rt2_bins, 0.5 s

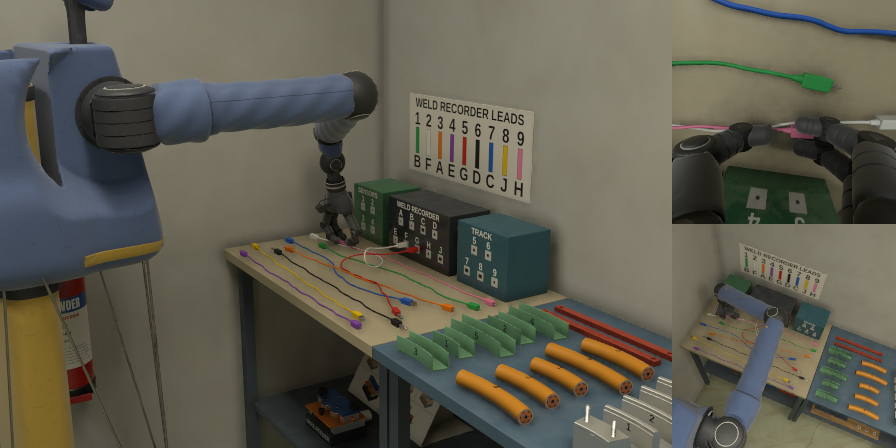R 858 143 10, 17 3 -98, -9 100 2, 22, tips 0 -23 159, 15 22 160, -15 21 160. Base. Camera -502 -1916 739, 52 81 -26, 84 -55 -2

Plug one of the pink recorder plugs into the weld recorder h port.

0 125 128 128 128 128 128 216 128 128 128 128 128 128 128 129 128 128 128 128
